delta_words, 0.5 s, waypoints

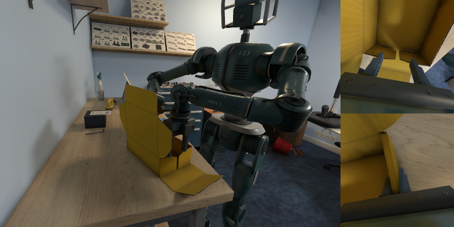R -124 362 716, -33 90 -28, -64 0 77, 11. L 40 301 534, -1 100 1, 78 1 63, 63. Base. Camera 1267, 2 29 96, 100 -5 0

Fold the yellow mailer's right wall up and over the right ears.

R left 4 down 22 away 3 tipaway 0 close 3 L right 2 down 17 near 1 tipright 1 open 3 B500500500
